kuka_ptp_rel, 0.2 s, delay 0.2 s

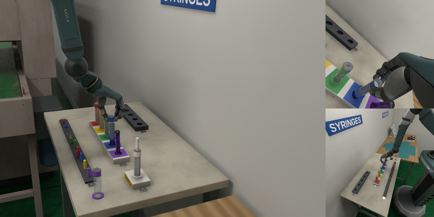R joints 21 44 128 -31 -1, 503 -154 132, 3 -2 -100, 94 -35 3, 15, tips 14 30 124, 23 60 125, 5 59 124. Torso joints 799. Base. Camera -145 -1120 597, 64 69 -34, 74 -67 3

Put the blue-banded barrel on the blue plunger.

PTP_REL {A1 -0.04, A2 1.45, A3 -0.57, A4 -0.87, A5 0.03}
GRIP(0.0)
SET_thumb({thumb_x 1.4, thumb_y 6.6, thumb_z -4.1})
SET_index({index_x -0.7, index_y -4.2, index_z -2.2})
SET_middle({middle_x 0.0, middle_y -2.7, middle_z -1.7})
